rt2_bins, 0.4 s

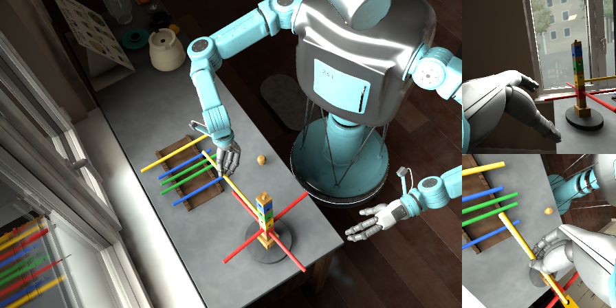R 602 -154 886, 67 12 -74, -74 20 -64, 7, tips 16 36 124, 24 58 125, 7 57 126. L 527 268 895, 40 -64 -65, -87 -4 -49, 96, tips 15 12 123, 21 -106 124, 4 -106 125. Base. Camera 1021 340 2094, -35 -37 -86, -58 80 -11

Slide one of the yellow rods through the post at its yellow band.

0 130 133 128 126 127 130 255 128 128 128 128 128 128 128 128 128 128 128 128 128 128 128 0 128 128 128 128 128 128 128 128 128 128 128 128
